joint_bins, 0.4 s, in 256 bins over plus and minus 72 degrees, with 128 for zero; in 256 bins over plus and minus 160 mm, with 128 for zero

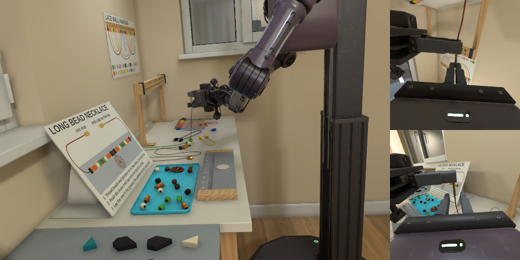R joints -21 46 -17 101 -6 33 -152, 456 -175 201, 71 71 0, 71 -71 0, 25. L joints 36 19 -98 94 44 -13 37, 456 -169 250, 71 -70 -1, 70 71 0, 3. Torso joints 836. Base. Camera 305 1141 417, 11 -96 -24, -99 -9 -8

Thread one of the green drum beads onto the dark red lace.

128 128 128 128 128 128 128 0 128 128 128 128 128 128 128 0 128 128 128 128
